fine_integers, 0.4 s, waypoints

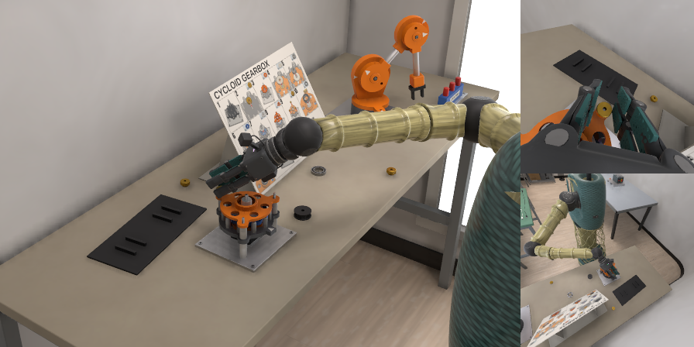R 823 -89 989, 71 40 -58, 49 -87 0, 30. Base. Camera -121 1034 1888, 51 -69 -51, -80 -60 1
82254,-8852,98903,-25141,-6602,-12990,3039,0,0,0

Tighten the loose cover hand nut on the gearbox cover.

82274,-8858,99074,-25281,-6641,-12792,3801,-2,0,-4
